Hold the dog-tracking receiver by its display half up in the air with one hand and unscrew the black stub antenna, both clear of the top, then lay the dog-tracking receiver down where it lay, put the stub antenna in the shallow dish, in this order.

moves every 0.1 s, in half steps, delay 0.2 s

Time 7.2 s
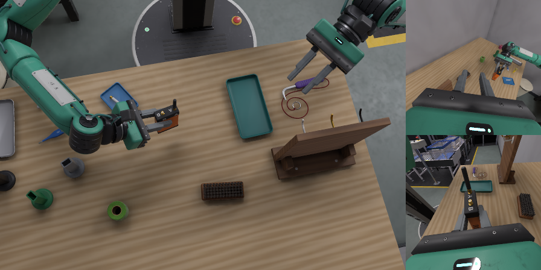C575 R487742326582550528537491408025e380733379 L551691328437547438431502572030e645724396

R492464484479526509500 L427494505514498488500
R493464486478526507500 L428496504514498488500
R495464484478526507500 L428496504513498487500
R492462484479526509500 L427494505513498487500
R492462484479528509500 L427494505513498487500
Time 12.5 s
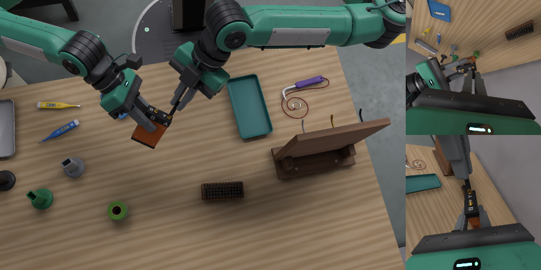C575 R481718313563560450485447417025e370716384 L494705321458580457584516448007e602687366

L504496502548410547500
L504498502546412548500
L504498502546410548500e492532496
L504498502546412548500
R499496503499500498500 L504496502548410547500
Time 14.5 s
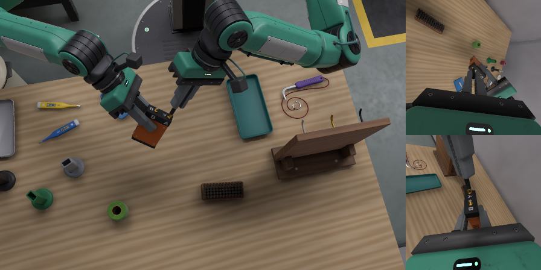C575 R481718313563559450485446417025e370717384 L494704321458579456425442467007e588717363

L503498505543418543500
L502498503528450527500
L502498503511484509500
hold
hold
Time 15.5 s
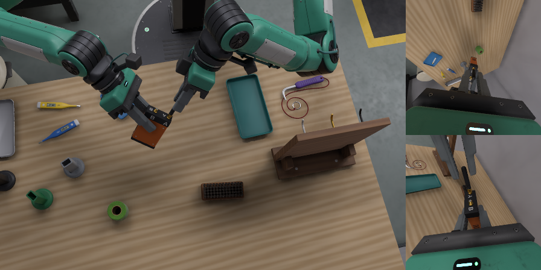C575 R481718313563559450484446417025e370717384 L494704321458579456482445418018e581724364

L502498503452590453500
L502496503452590453500e528468498
L502498503452590453500
L501498502452590453500
L501496502452592453500
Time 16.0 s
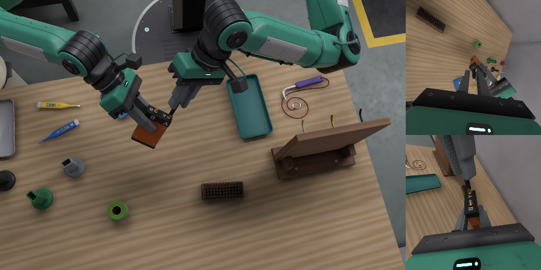C575 R481718313563559450484446417025e370717384 L494704321458580457414450492018e590714363

L502496503452590453500
L502498503452590453500
L502498503452590453500
L501498502451592451500
L501496502452590453500
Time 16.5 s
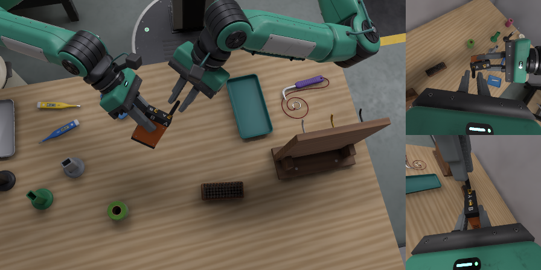C575 R481718313563559450484446417025e370717384 L494704321458580457428500570018e595706363

L502496503452590453500
L502498503452590453500e509480503
Re502500499 L502496503451590451500
L503498501451590451500e509480503
L502496503452590453500
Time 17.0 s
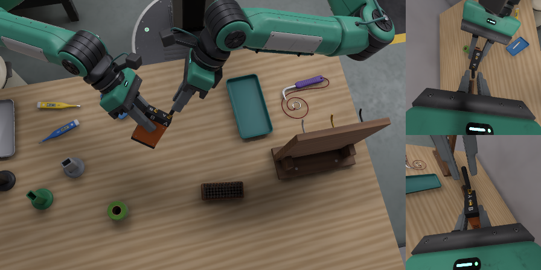C575 R481718313563559450484446417025e370717384 L493705321458580457524556579018e599696365

L502500503454590452500
L501496502451590451500
L499498503452590453500
L502498503456584455482
L504496502471552471500
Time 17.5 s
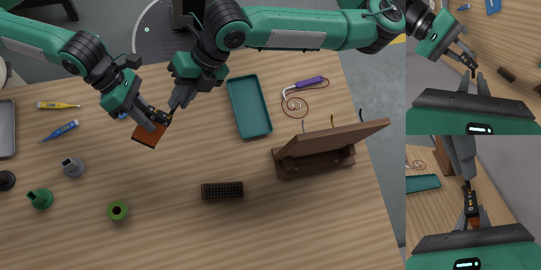C575 R481718313563559450484446417025e370717384 L493705321458580457588547500018e602690366

hold
L501498502499502498500
L501498502503494505500
L502498503522460522500
L502496503539426541500
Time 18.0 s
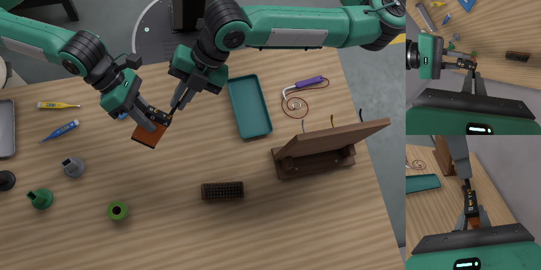C575 R481718313563559450484446417025e370717384 L493704321458580457591534474007e602688366

L502496503548410550500
L502498503550406551500
L502498503550406551500e488532493
L502498503549408552500
L502498503549408552500
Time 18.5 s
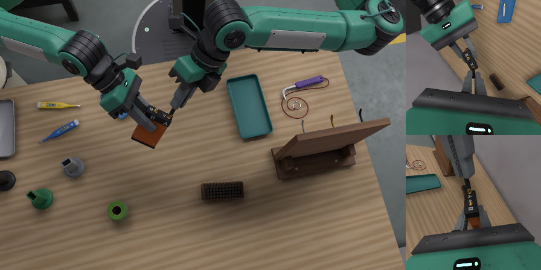C575 R481718313563559450484446417025e370717384 L493704321458580457552560561007e600694365

L502498503550406551500
L502496503550408551500
L502496503550408551500
L502496503550406551500
L502496503549406549500
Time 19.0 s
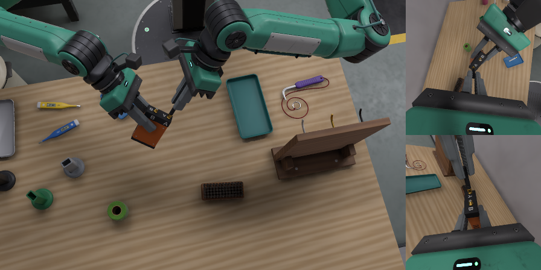C575 R481718313563559450484446417025e370716384 L493704321457580457466529589007e598700364

L502496503549406549500
L503496505550408551500e479540497
Re502504496 L503496505549408552500
L504496502550406551500
L502494503550406551500e468536499
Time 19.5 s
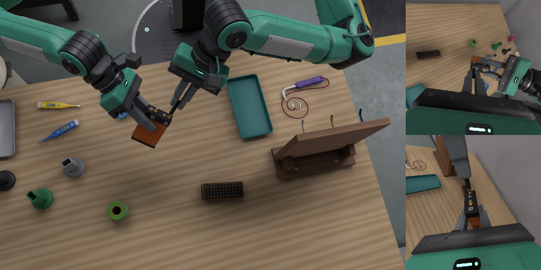C575 R481718314563559450484447417025e370717384 L493704321457580457410466527007e593709363

L503498505549406549500
L503496505549408549500
L503496505550408551500
L503496505550406551500e458544506
L503496505548412547500
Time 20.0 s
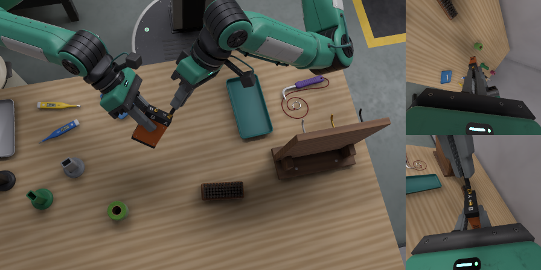C575 R481718313563559450485446417025e370717384 L494704321458579456454440435007e585719363

L502498503530446531500
L502498503511482509500
hold
L503496505500500500500
hold
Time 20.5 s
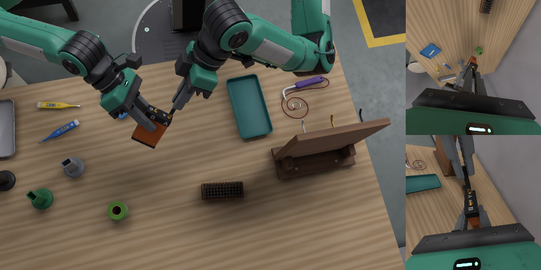C575 R481718313563559450485446417025e370716384 L494704321458580457511457410007e577727364

hold
L502498503499502498511
L502498503495508496500
L502498503478542478500
L502498503459576460500
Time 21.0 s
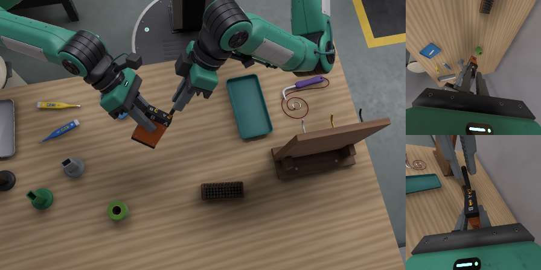C575 R481718313563559450484446417025e370716384 L494704321458579456509456411018e578726364

L502496503452590453500
L502498503450594449500
L501498502451594451500
L499498503451594451500
L501496502449592452500e522472500
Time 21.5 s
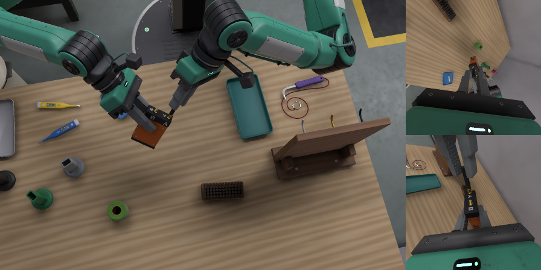C575 R481718313563559450484446417025e370716384 L494704321458580457428442463018e588715363

L502496503449594452500
L502498503450594449500
L502498503450594449500
L501498502451594451500
L501496502451592451500
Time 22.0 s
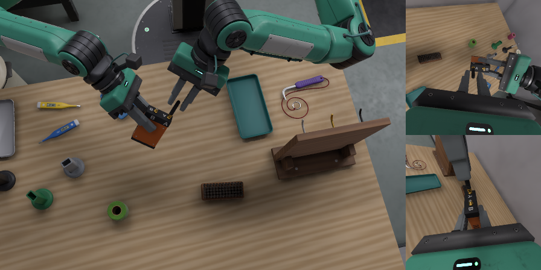C575 R481718313563559450484446417025e370716384 L493704321458580457419488557018e594706363

L502496503451592451500
L502498503450594449500
L502498503448594450500
L502498503451594451500
L502498503451594451500
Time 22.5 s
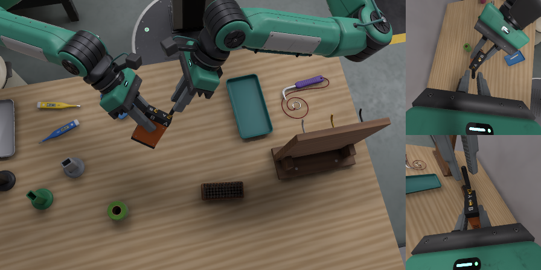C575 R481718313563559450484446417025e370716384 L493704321458580457490543590018e598698364

L501496502451592451500e504486502
L501498502450594449500
L501498502450594449500
L502496503450594449500
L502498503452586453482
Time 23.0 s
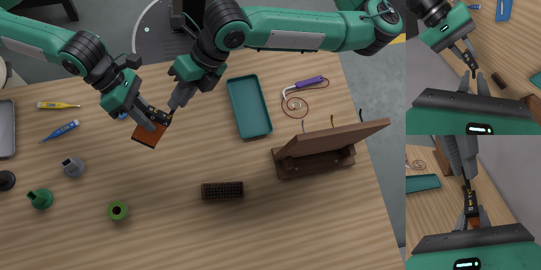C575 R481718313563559450484446417025e370717384 L493704321458580457576557531018e600692365

L502498503471554471500
hold
L501498502499502498500
L501498502502494503500
L501498504522462522500
